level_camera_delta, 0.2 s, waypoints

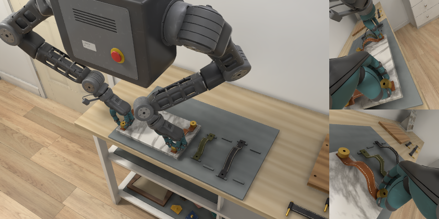R -22 1037 890, 0 100 0, 97 0 -26, 20, tips 16 30 124, 24 64 125, 6 65 125, -10 40 62. L -239 1037 1024, 1 100 1, -94 1 35, 20, tips 15 -30 124, 24 -64 126, 7 -65 125, -10 -40 62. Base. Camera 1094, -4 69 73, 100 6 0

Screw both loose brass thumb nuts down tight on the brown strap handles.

R501500499500514500485t499509497i499495499m500496499r500500497 L501499499500508500485t501492498i499506499m500504499r500500497 B500500500
